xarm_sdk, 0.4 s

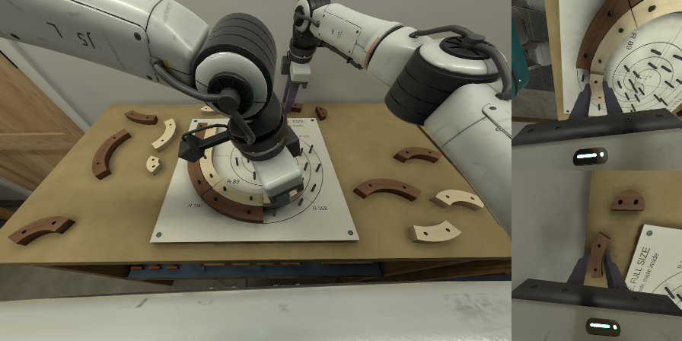R 697 -133 22, 21 4 -98, -98 3 -21, 37. L 320 -59 52, 8 -25 -96, 95 30 0, 28. Base. Head -2 53. Camera 144 -3 366, 60 -2 -80, -4 -100 0
right.set_servo_cartesian([696.8, -132.9, 21.5, -167.9, 2.9, -91.3])
right.set_gripper_position(243)
left.set_servo_cartesian([319.6, -59.0, 52.3, -179.9, 15.5, 107.8])
left.set_gripper_position(189)
base.move(0.0, 0.0, 0.0)
head.move(-2.0, 53.0)

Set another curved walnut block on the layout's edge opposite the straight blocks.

right.set_servo_cartesian([697.7, -134.0, 21.1, -167.9, 2.9, -91.3])
right.set_gripper_position(108)
left.set_servo_cartesian([320.1, -58.4, 39.5, -180.1, 15.1, 107.6])
left.set_gripper_position(288)
base.move(-0.1, 0.0, 0.0)
